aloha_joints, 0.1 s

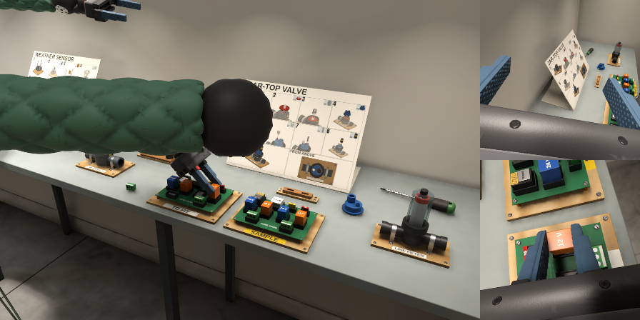R joints 91 46 -114 119 -127 108 146, 687 -306 67, 24 -68 -69, -94 -33 0, 27. L joints 120 65 -111 125 58 -11 -146, 744 157 482, 63 -76 -16, -77 -60 -21, 110. Torso joints 705. Base. Camera 137 -977 577, 62 64 -44, 72 -69 1
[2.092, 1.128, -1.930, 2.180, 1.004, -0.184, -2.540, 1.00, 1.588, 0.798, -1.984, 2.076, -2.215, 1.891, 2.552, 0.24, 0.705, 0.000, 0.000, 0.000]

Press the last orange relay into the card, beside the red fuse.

[2.092, 1.128, -1.930, 2.179, 1.004, -0.183, -2.540, 1.00, 1.573, 0.801, -1.985, 2.067, -2.225, 1.872, 2.554, 0.00, 0.705, 0.000, 0.000, 0.000]
